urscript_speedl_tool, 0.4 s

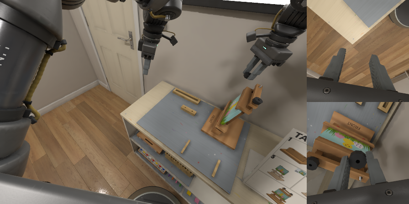R 393 268 409, -6 100 7, 0 -7 100, 29. L -30 275 462, -19 98 -1, -11 -3 -99, 43. Camera 1381, 0 73 69, 100 0 0

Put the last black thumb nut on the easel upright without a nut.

speedl(in_tool([-0.163, -0.026, 0.041, -0.11, 0.15, -0.56]), a=5) # right
rq_move(255) # right
speedl(in_tool([0.000, 0.000, 0.000, 0.00, 0.00, 0.00]), a=5) # left
rq_move(156) # left
